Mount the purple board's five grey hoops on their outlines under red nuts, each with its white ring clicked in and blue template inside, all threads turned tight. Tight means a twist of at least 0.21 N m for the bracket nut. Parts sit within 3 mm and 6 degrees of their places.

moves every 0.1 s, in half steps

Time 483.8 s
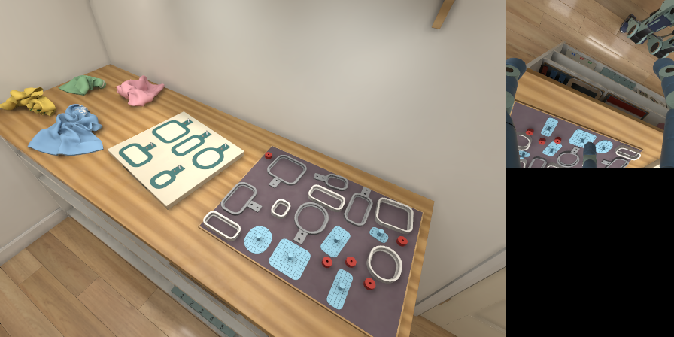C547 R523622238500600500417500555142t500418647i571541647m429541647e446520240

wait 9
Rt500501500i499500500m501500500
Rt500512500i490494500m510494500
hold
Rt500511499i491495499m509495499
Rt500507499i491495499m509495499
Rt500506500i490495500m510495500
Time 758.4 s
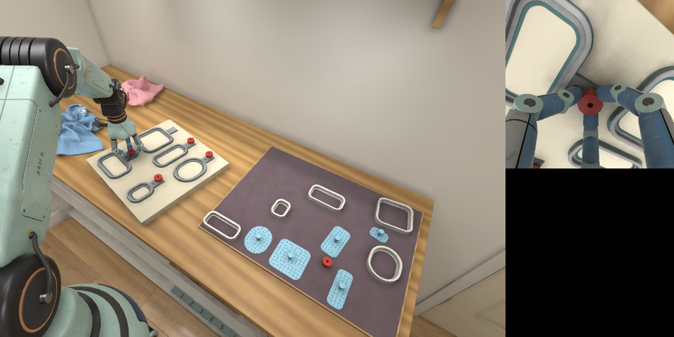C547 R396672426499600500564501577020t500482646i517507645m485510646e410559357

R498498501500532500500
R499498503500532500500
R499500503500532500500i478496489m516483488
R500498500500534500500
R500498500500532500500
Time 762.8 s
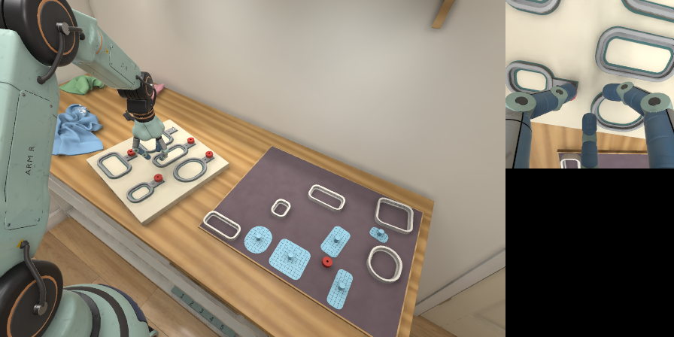C547 R431655405499600500586501551035t500474647i522513647m477513647e429535341

R610500435500470500500
R609500436500468500500
R610500435499468498500
R610500435499468498500
R610500435499468498500
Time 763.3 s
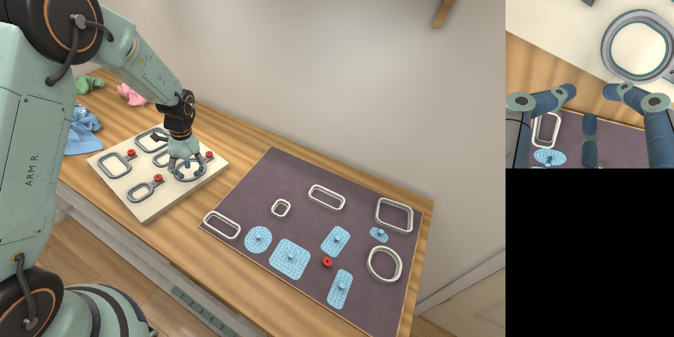C547 R461655386499600500567501574035t500474647i522513647m477513647e443529331

R610500435499470498500
R610500435499470498500
R612500434499468498500
R610500435499468498500
R610502435499468498500
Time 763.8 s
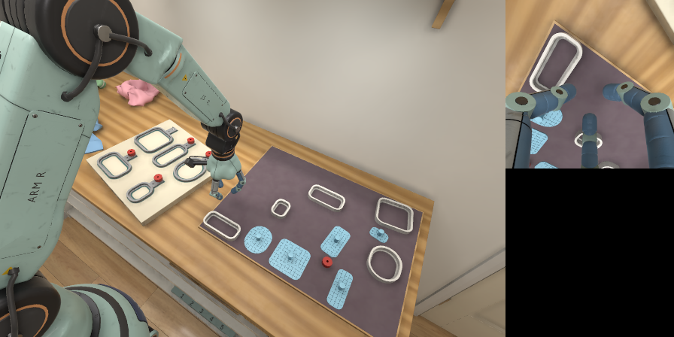C547 R492655367499600500542500591035t500474647i522513647m477513647e458528322

R609502436499468498500
R612500434501468497500
R612500434501468497500
R613500435499468498500
R612502436499470498500
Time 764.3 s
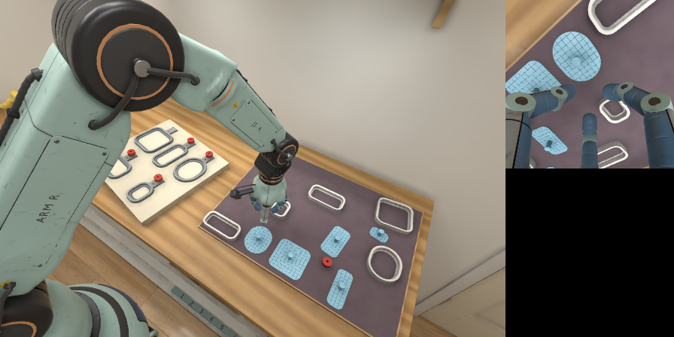C547 R522655349499600500513500599035t500474647i522513647m477513647e473532313

R612502436499470498500
R610502435499468498500
R610506435499468498500
R609514436501470497500
R593532444501474497500
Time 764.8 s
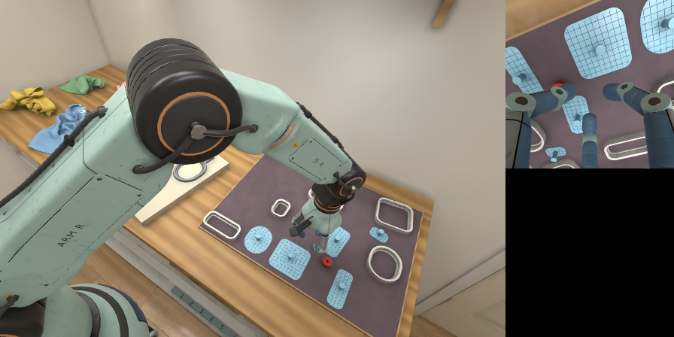C547 R552657330499600500483499599035t500474647i522513647m477513647e489542305

R568548458499480498500
R544550475499488498500
R519540489499494498500
R504524499
R501510502
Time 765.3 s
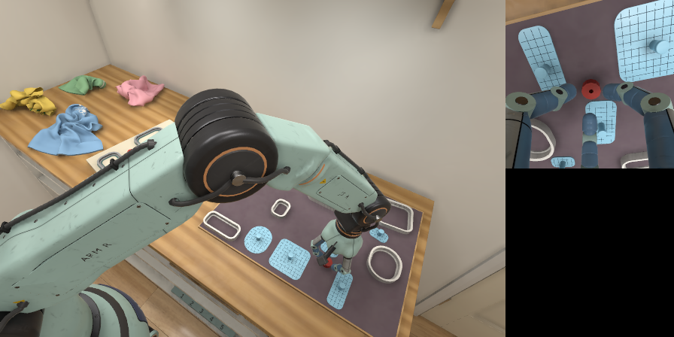C547 R563667324499600500472500596035t500474647i522513647m477513647e498553302

hold
hold
R502514506502500499500
R503530512502498499500
R504536509
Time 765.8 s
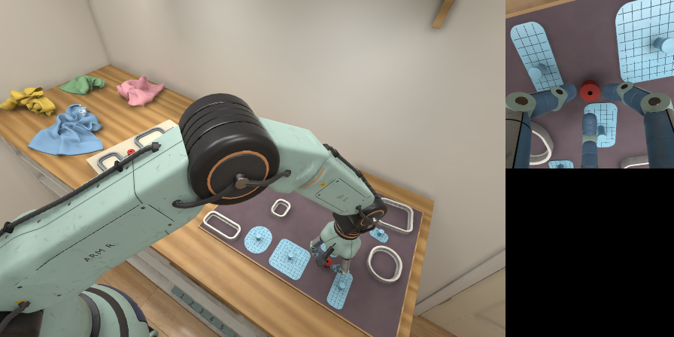C547 R563671325500600500472500596035t500474647i522513647m477513647e499556303

R502538503
R500530500
R498518501
R500508500
hold
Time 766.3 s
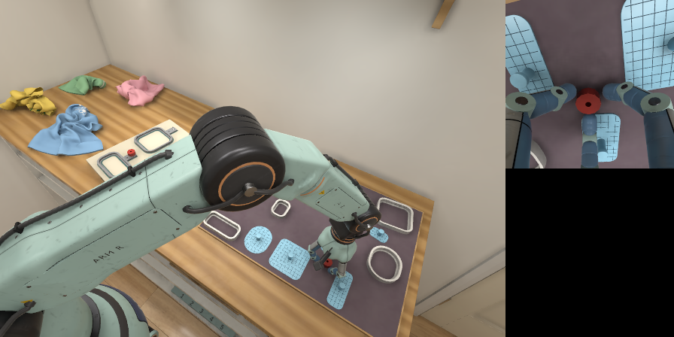C547 R564677326500600500472500596035t500474647i522513647m477513647e501560304

hold
Rt500505500i496498500m504498500
hold
Rt500505500i496498500m504498500
Rt500505500i496497500m504498500
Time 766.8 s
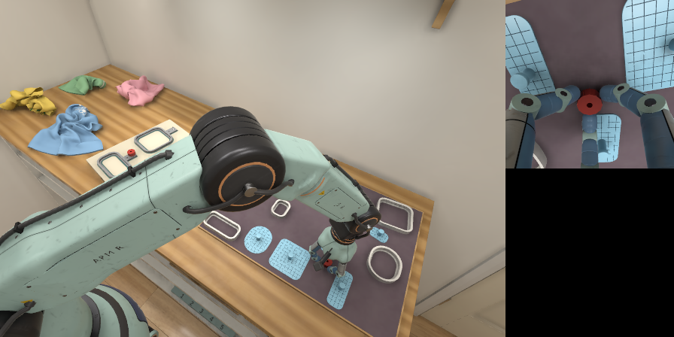C547 R564677326500600500472500596026t500479647i518511647m481511647e501560304

Rt500505500i496497500m504498500
Rt500501500i495497500m504497500
Rt500504498i495498498m504497498
Rt500509495i489494494m510494494
Rt500514493i484491490m516491491
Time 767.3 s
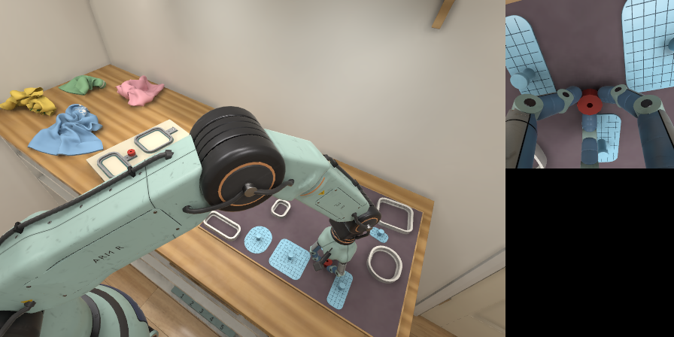C547 R564677326500600500472500596022t500482646i516510647m483510646e501560304

Rm516491491
Ri485490491
hold
hold
R500486500
